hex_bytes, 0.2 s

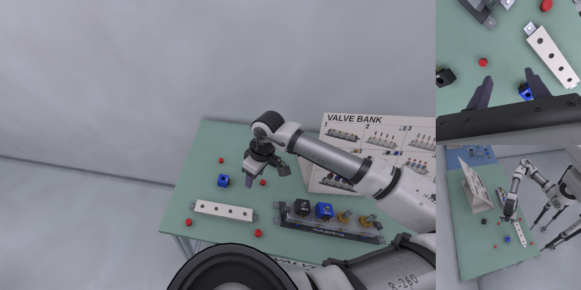R 124 508 333, 0 100 -1, -66 0 -75, 60. Base. Camera 614, 0 72 69, 100 0 0

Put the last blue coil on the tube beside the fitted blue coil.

5598C88BC7FE7FB51C754800800800
